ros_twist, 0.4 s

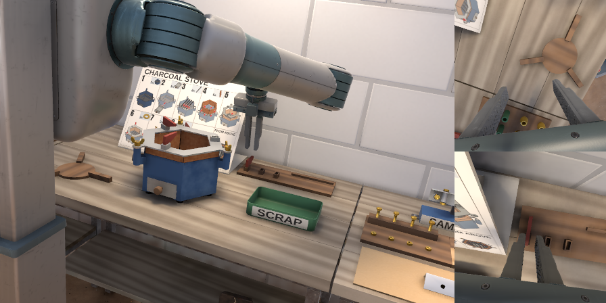R 703 -222 97, 17 0 -99, 5 -100 0, 18. L 454 294 187, 0 0 -100, -87 -50 0, 82. Base. Camera -647 -620 589, 88 31 -35, 37 -92 11

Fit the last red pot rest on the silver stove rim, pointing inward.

right_twist: {linear: {x: 0.001, y: 0.002, z: -0.005}, angular: {x: 0.01, y: -0.08, z: 0.00}}
right_gripper: {position: 0.021}
left_twist: {linear: {x: 0.000, y: 0.000, z: 0.000}, angular: {x: 0.00, y: 0.00, z: 0.00}}
left_gripper: {position: 0.082}
cmd_vel: {linear: {x: 0.000, y: 0.000}, angular: {z: 0.000}}
